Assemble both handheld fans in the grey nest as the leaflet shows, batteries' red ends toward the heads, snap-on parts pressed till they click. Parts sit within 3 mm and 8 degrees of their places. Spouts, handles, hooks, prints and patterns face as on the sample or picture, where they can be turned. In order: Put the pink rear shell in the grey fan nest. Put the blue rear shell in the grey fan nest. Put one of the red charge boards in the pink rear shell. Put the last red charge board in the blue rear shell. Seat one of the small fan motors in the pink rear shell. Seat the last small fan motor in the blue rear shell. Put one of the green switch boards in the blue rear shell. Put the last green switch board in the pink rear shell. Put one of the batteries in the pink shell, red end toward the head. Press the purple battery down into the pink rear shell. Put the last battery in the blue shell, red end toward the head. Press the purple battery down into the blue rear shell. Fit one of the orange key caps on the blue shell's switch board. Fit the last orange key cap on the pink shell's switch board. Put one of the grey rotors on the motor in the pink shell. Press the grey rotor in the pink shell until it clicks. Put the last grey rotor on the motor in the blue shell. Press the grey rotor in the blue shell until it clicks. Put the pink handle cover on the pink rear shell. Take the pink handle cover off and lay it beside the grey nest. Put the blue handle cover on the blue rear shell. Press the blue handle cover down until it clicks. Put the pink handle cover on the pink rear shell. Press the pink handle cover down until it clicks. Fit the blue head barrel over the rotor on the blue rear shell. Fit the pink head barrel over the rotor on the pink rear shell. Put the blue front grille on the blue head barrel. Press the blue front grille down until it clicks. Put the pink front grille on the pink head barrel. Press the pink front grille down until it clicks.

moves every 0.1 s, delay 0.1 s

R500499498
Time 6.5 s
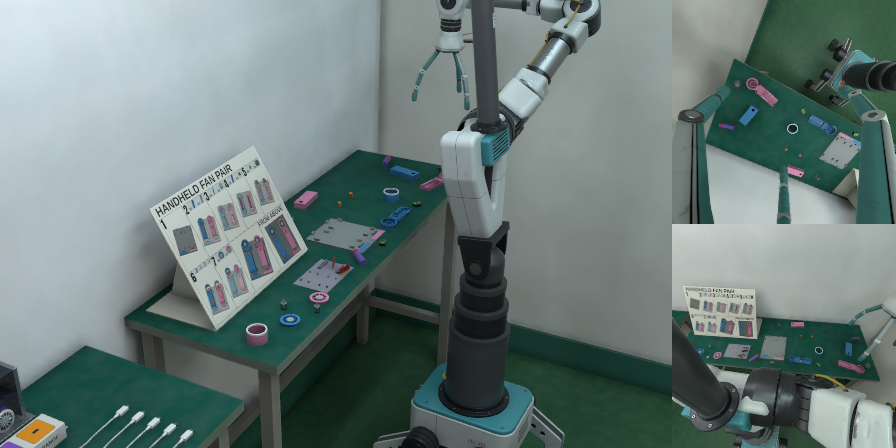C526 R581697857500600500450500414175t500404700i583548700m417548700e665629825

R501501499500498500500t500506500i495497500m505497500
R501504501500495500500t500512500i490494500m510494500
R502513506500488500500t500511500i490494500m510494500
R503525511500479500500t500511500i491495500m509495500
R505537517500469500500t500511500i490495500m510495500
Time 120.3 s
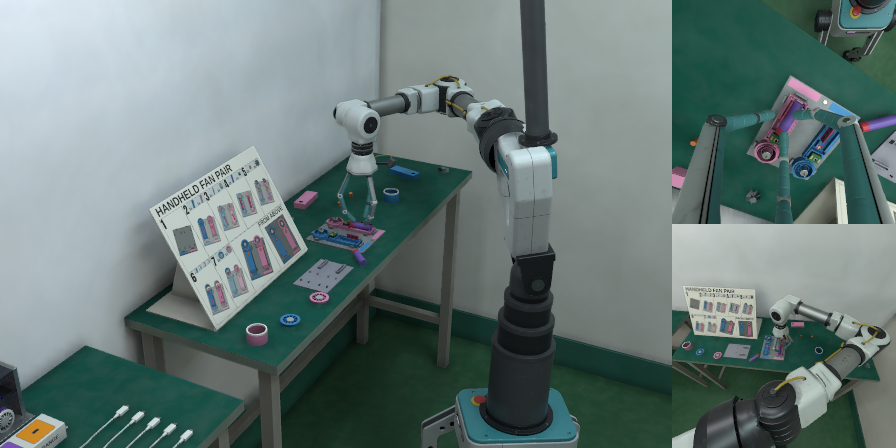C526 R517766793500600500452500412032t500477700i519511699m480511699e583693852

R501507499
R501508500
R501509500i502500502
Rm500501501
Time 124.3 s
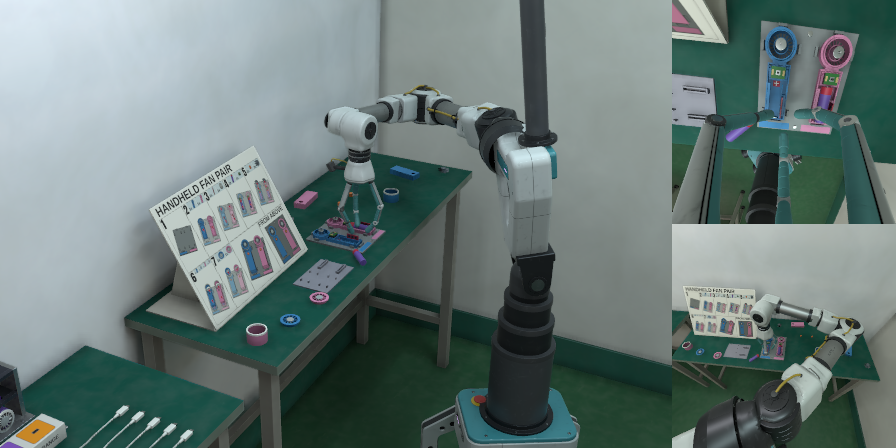C526 R514763772500600500569500572036t500476700i521513700m479512700e563699845

R500499487500451500500
R499498486500451500500e491501496
R499498487500451500500e492498497
R499498487500451500500
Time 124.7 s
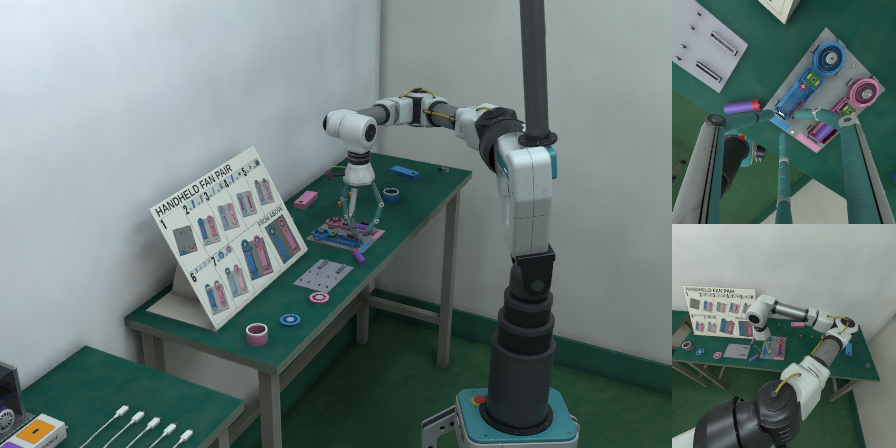C526 R513763768500600500521500598036t500476700i521513700m479512700e559699843

R500499487500451500500
R500499486500451500500
R500499486500451500500
R499499486500451500500
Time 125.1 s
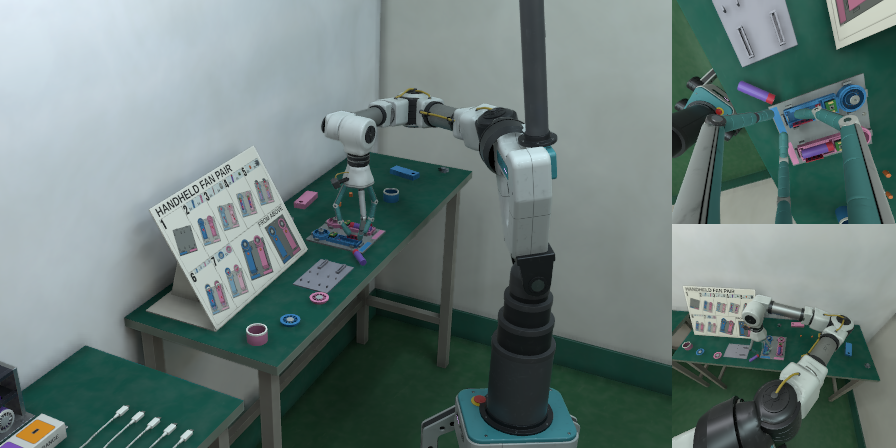C526 R513763764500600500466500594036t500476700i521513700m479512700e555700840

R499499487500451500500
R499499487500451500500
R499499487500451500500
R500499487500451500500
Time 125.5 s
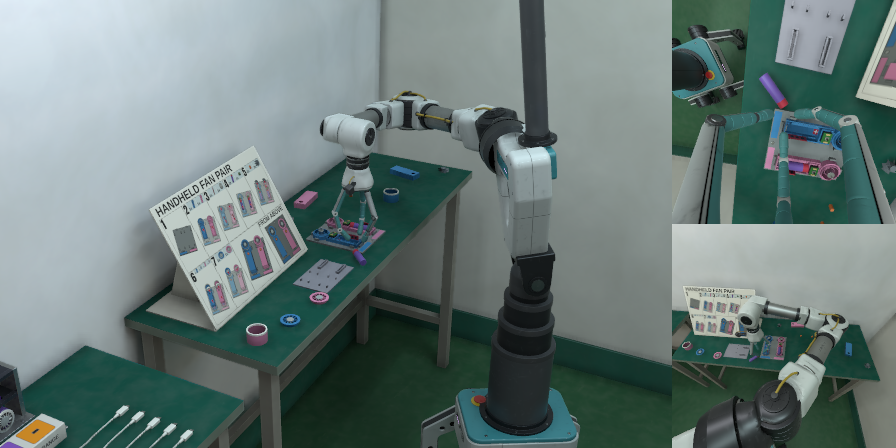C526 R512763760500600500422500562036t500476700i521513700m479512700e551701838

R500499486500451500500e492499495
R500499487500452500500
R500499487500454500500
R499499488500457500500
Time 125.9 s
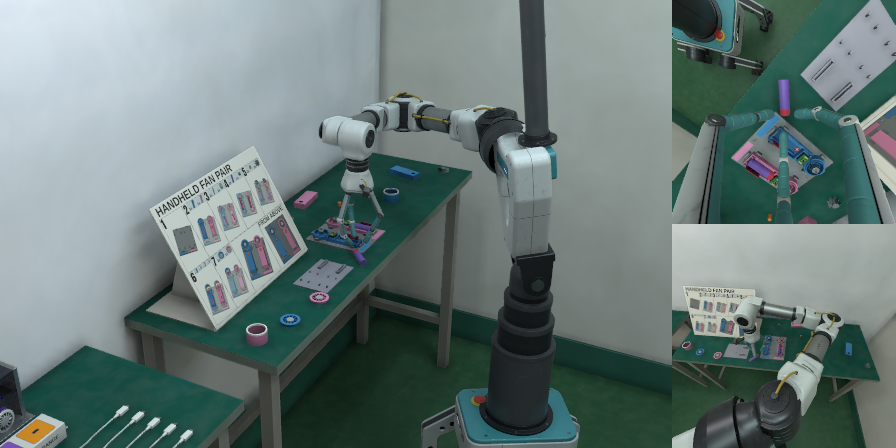C526 R512763756500600500401500513036t500476700i521513700m479512700e547701836

R499501490500464500500
R500503492500473500500
R501506495500484500500
R501507497500492500500
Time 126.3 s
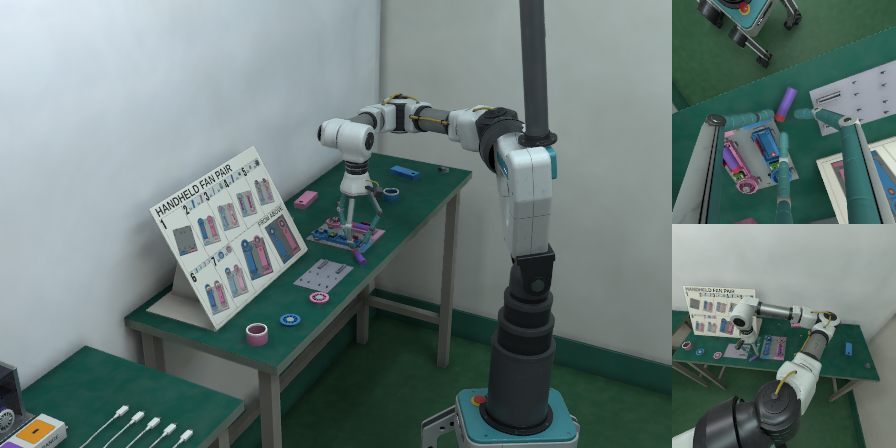C526 R511764753500600500403500474036t500476700i521513700m479512700e545702834

R501506498
hold
R501501499
hold
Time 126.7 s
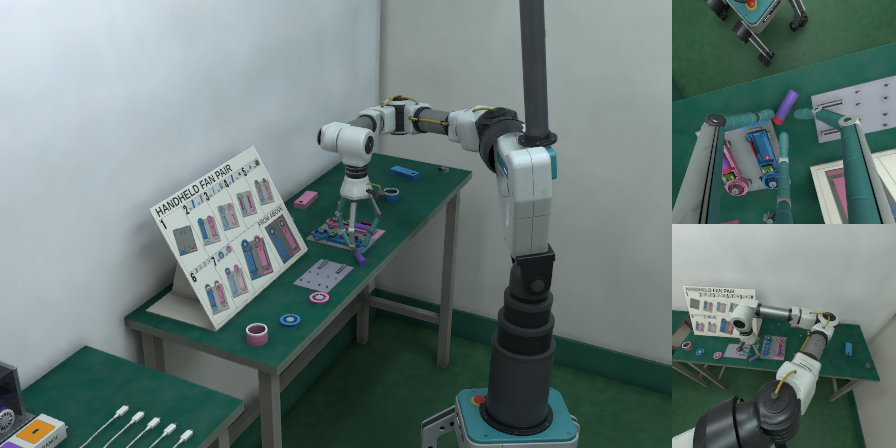C526 R511766753500600500405500470036t500476700i521513700m479512700e545703834

hold
R501502499
R501505500
R501511500
R501515500
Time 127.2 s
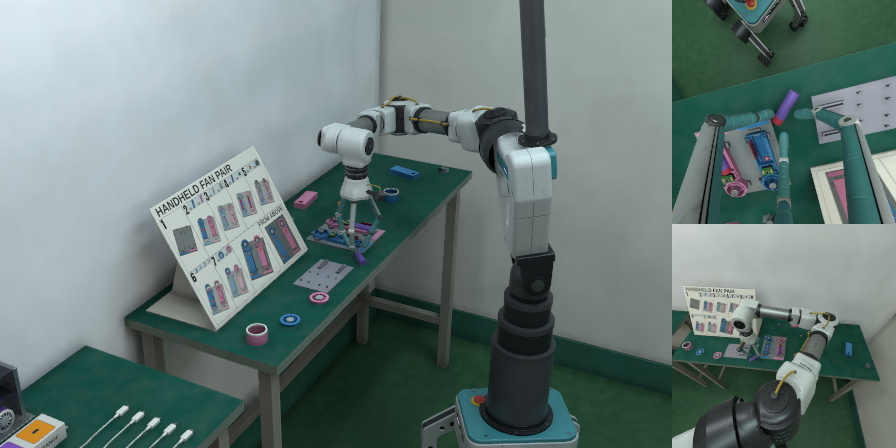C526 R511767753500600500405500470036t500476700i521513700m479512700e546703834

R501515500
R501512500
hold
hold
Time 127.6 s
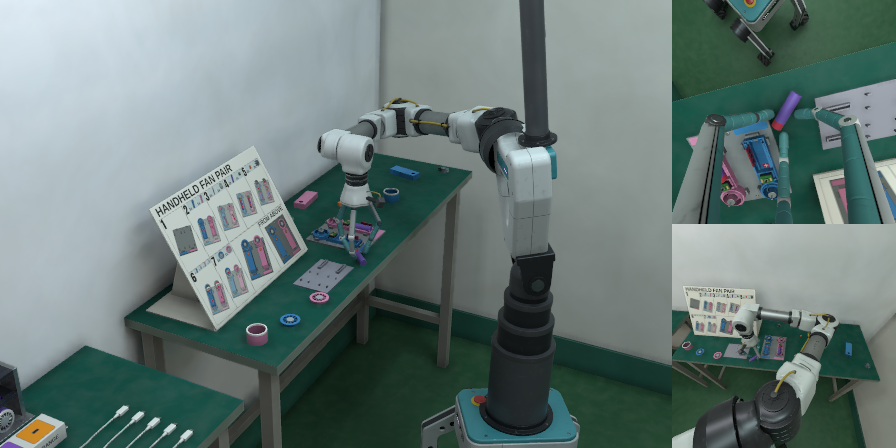C526 R511772753500600500405500470036t500476700i521513700m479512700e546705834

R501500499
Rt500503500i497498500m503499500
Rt500506500i495497500m505498500
Rm505498500
